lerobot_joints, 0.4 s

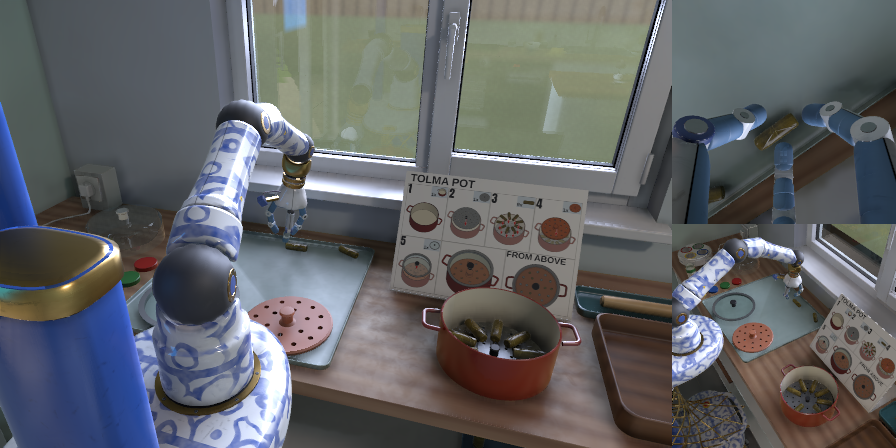R joints -15 60 -14 62 28 60 -34, 661 129 75, 1 20 -98, 89 44 10, 36, tips 0 -26 147, 23 13 147, -23 13 147. Torso joints 556. Base. Camera -427 -357 702, 85 27 -45, 30 -95 1
{"j1.pos": -14.5, "j2.pos": 60.0, "j3.pos": -14.1, "j4.pos": 61.7, "j5.pos": 27.5, "j6.pos": 60.0, "j7.pos": -33.5, "grip.pos": 26, "thumb_x.pos": 0.0, "thumb_y.pos": -26.0, "thumb_z.pos": 146.9, "index_x.pos": 22.8, "index_y.pos": 13.2, "index_z.pos": 146.9, "middle_x.pos": -22.8, "middle_y.pos": 12.8, "middle_z.pos": 146.6, "t1.pos": 556.3, "forward.pos": 0.0, "left.pos": 0.0, "turn_left.pos": 0.0}

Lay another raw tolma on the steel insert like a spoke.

{"j1.pos": -13.8, "j2.pos": 61.2, "j3.pos": -13.6, "j4.pos": 60.3, "j5.pos": 27.8, "j6.pos": 60.0, "j7.pos": -34.3, "grip.pos": 26, "thumb_x.pos": 0.0, "thumb_y.pos": -26.0, "thumb_z.pos": 146.9, "index_x.pos": 22.7, "index_y.pos": 12.7, "index_z.pos": 146.9, "middle_x.pos": -22.9, "middle_y.pos": 12.8, "middle_z.pos": 146.5, "t1.pos": 556.2, "forward.pos": 0.0, "left.pos": 0.0, "turn_left.pos": 0.0}
